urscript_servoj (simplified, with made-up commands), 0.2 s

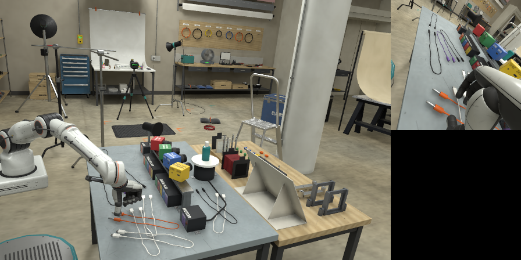R joints 66 59 50 0 107 -152, 437 -547 60, 0 1 -100, 69 72 1, 28, tips 22 29 161, 24 94 157, 9 62 105, -14 57 93, -31 55 85. Torso joints 474. Base. Camera 55 -1654 836, 53 79 -31, 84 -53 8
servoj([1.1443, 1.0242, 0.8701, 0.0038, 1.8648, -2.6563])
rq_move(203)
set_thumb([0.022, 0.029, 0.161])
set_index([0.024, 0.094, 0.157])
set_middle([0.009, 0.062, 0.105])
set_ring([-0.014, 0.057, 0.093])
set_little([-0.031, 0.055, 0.085])
set_torso([0.474])
set_base([0.000, 0.000, 0.0000])

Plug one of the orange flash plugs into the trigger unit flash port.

servoj([1.1388, 1.1011, 0.7608, -0.0391, 1.9171, -2.7002])
rq_move(224)
set_thumb([0.024, 0.040, 0.155])
set_index([0.025, 0.091, 0.157])
set_middle([0.008, 0.061, 0.106])
set_little([-0.030, 0.055, 0.085])
